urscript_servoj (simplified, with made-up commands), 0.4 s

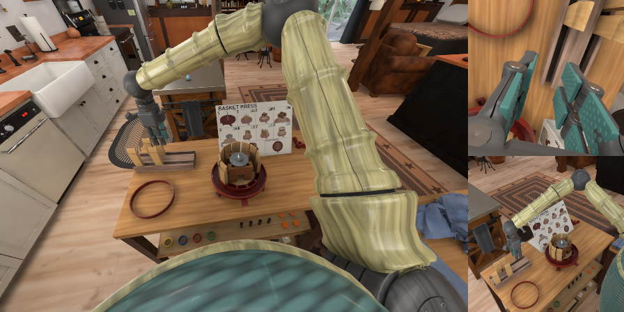R joints 121 11 55 91 -56 -65 -11, 750 91 240, 0 1 -100, 96 -27 0, 30. Torso joints 675. Base. Camera 126 -27 704, 65 -23 -72, -33 -94 0
servoj([2.1198, 0.1914, 0.9596, 1.5933, -0.9784, -1.1348, -0.1988])
rq_move(186)
set_torso([0.675])
set_base([0.000, 0.000, 0.0000])

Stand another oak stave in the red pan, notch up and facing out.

servoj([2.0266, 0.0702, 0.9624, 1.3950, -0.9720, -1.1414, -0.2583])
set_torso([0.676])
set_base([0.000, 0.000, -0.0001])
